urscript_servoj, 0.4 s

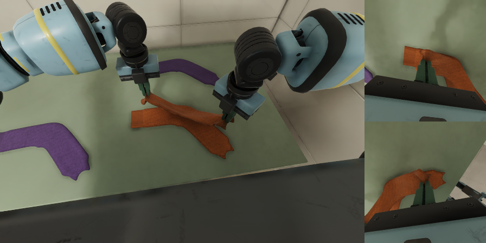R joints 122 46 -96 124 90 -86 135, 413 -178 907, 1 -1 -100, -83 -56 0, 3. L joints 117 18 -91 82 90 -88 64, 555 62 906, 0 0 -100, 1 -100 0, 3. Torso joints 393. Base. Head -8 58. Camera 187 -10 1282, 52 -7 -85, -14 -99 0
servoj([2.1246, 0.7981, -1.6780, 2.1678, 1.5638, -1.5045, 2.3489]) # right
rq_move(248) # right
servoj([2.0485, 0.3113, -1.5884, 1.4244, 1.5664, -1.5445, 1.1246]) # left
rq_move(247) # left
set_torso([0.393])
set_base([0.000, 0.000, 0.0000])
set_head([-0.1403, 1.0138])

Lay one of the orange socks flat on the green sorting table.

servoj([2.0557, 0.7670, -1.7154, 2.2210, 1.4688, -1.4648, 2.4416]) # right
rq_move(254) # right
servoj([1.9991, 0.3780, -1.6198, 1.5438, 1.5191, -1.4934, 1.1811]) # left
rq_move(255) # left
set_base([0.000, 0.000, 0.0001])
set_head([-0.1386, 1.0124])
